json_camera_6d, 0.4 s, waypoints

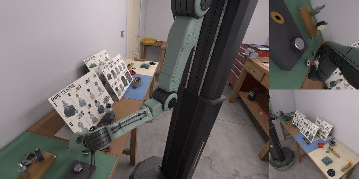R -247 298 713, 2 52 85, -99 -13 10, 19, tips 22 30 129, 23 83 130, 8 53 90, -13 48 80. Base. Camera 654, 3 -87 -49
{"arm": {"position": [-0.247, 0.298, 0.713], "rotation": [-0.164, 0.843, -0.512, -0.986, -0.131, 0.101], "gripper": 0.019, "thumb": [0.022, 0.030, 0.129], "index": [0.023, 0.083, 0.130], "middle": [0.008, 0.053, 0.090], "ring": [-0.013, 0.048, 0.080]}, "base": [0.000, 0.000, 0.000]}

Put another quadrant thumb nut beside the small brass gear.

{"arm": {"position": [-0.246, 0.328, 0.729], "rotation": [-0.157, 0.845, -0.512, -0.987, -0.126, 0.095], "gripper": 0.019, "thumb": [0.022, 0.030, 0.129], "index": [0.022, 0.083, 0.131], "middle": [0.008, 0.053, 0.089], "ring": [-0.013, 0.048, 0.080]}, "base": [0.000, 0.000, 0.000]}
